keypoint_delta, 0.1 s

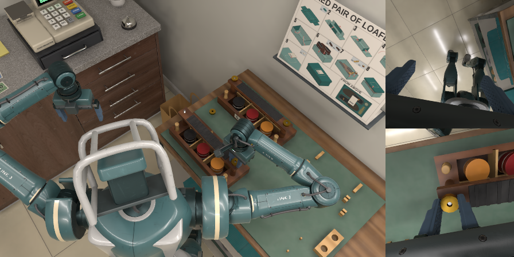R 153 1095 577, 0 100 0, -67 0 74, 27. L -374 910 647, 0 100 0, 100 0 1, 110. Base. Camera 1254, 0 83 55, 100 0 0

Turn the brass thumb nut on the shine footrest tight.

R500500500473500516526500485 L500500500 B500500500
